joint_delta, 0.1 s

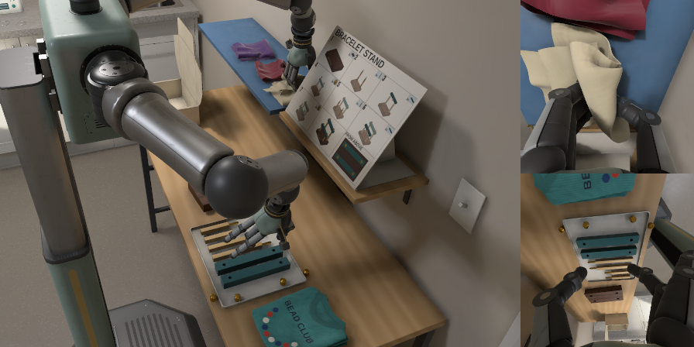R joints 91 75 -120 120 -53 -3 -49, 374 -309 206, 0 27 -96, -100 1 1, 60, tips 0 -40 145, 23 102 130, 0 38 146, -23 103 129. L joints 105 10 -129 53 -65 30 -44, 708 176 355, 7 0 -100, 100 0 7, 2, tips 0 8 142, 23 -15 146, 0 -12 147, -23 -15 146. Torso joints 935. Base. Camera -17 -1105 1113, 33 72 -61, 92 -39 3

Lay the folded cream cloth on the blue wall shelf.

R500500500500500500500501t500500501i500501499m500500500r500500500 L499497497492500504497536t500525503i500492500m500485499r500491500 B500500500
